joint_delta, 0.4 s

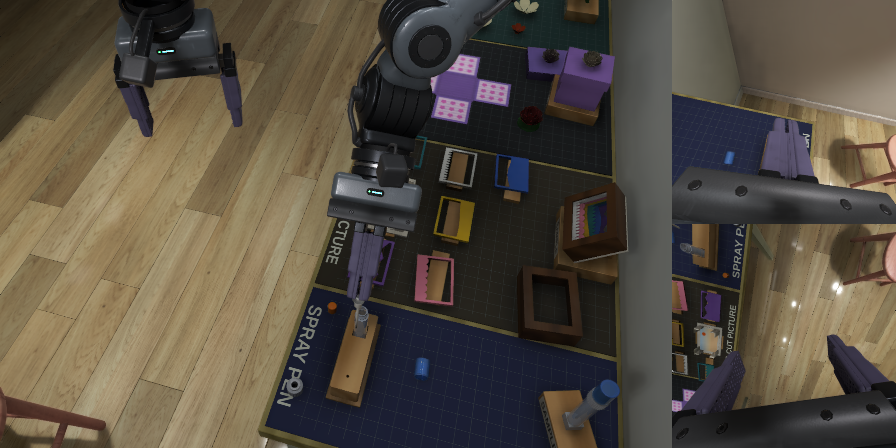R joints 136 0 -117 90 -60 46 -22, 460 41 303, 1 3 -100, 40 -91 -2, 94. L joints -43 136 32 124 -38 -31 -23, 577 279 212, 76 4 -64, 5 -100 0, 2. Torso joints 536. Base. Camera 881 335 752, -57 -16 -81, -27 96 0

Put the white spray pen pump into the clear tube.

R500500500500500499500500 L520474493558475470518498 B500500500
